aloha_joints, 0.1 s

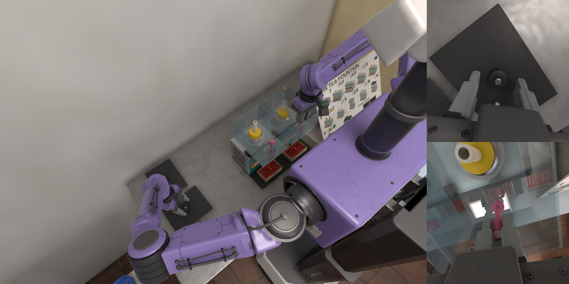R joints 129 51 57 141 -52 -85 113, 316 -146 262, 0 0 -100, -13 -99 0, 15. L joints 99 72 44 94 -52 -71 -104, 399 411 52, -20 -20 -96, -71 70 1, 52. Torso joints 784. Base. Camera 5 389 1004, 50 -23 -83, -58 -80 -13
[1.735, 1.258, 0.760, 1.635, -0.915, -1.247, -1.818, 0.55, 2.245, 0.888, 0.986, 2.465, -0.900, -1.478, 1.967, 0.16, 0.784, 0.000, 0.000, 0.000]

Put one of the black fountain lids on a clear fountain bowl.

[1.686, 1.228, 0.750, 1.621, -0.934, -1.168, -1.845, 0.55, 2.219, 0.886, 0.966, 2.467, -0.954, -1.452, 1.969, 0.11, 0.784, 0.000, 0.000, 0.000]
